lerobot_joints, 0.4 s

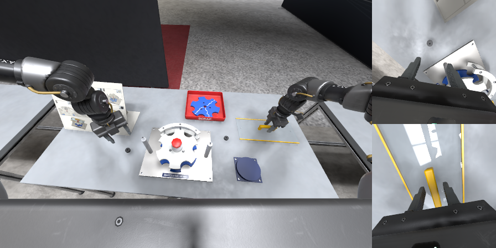R joints 90 49 -122 74 -59 9 31, 542 -494 24, 0 0 -100, -100 8 0, 45. L joints 113 44 -124 132 -65 1 30, 404 293 155, 0 -1 -100, 59 -81 1, 64. Torso joints 785. Base. Head 0 54. Camera 123 -1 639, 58 0 -81, 0 -100 0
{"right_j1.pos": 90.0, "right_j2.pos": 49.4, "right_j3.pos": -121.9, "right_j4.pos": 73.7, "right_j5.pos": -59.0, "right_j6.pos": 8.5, "right_j7.pos": 31.5, "right_grip.pos": 41, "left_j1.pos": 112.7, "left_j2.pos": 43.5, "left_j3.pos": -124.2, "left_j4.pos": 131.6, "left_j5.pos": -65.4, "left_j6.pos": 0.5, "left_j7.pos": 29.5, "left_grip.pos": 59, "t1.pos": 785.3, "forward.pos": 0.0, "left.pos": 0.0, "turn_left.pos": 0.0, "pan.pos": -0.1, "tilt.pos": 54.3}

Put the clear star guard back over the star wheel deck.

{"right_j1.pos": 89.8, "right_j2.pos": 49.4, "right_j3.pos": -121.9, "right_j4.pos": 73.6, "right_j5.pos": -58.7, "right_j6.pos": 8.5, "right_j7.pos": 31.4, "right_grip.pos": 41, "left_j1.pos": 98.3, "left_j2.pos": 47.2, "left_j3.pos": -123.9, "left_j4.pos": 124.1, "left_j5.pos": -63.4, "left_j6.pos": -10.2, "left_j7.pos": 41.4, "left_grip.pos": 59, "t1.pos": 787.2, "forward.pos": 0.0, "left.pos": 0.0, "turn_left.pos": 0.0, "pan.pos": -0.1, "tilt.pos": 54.3}
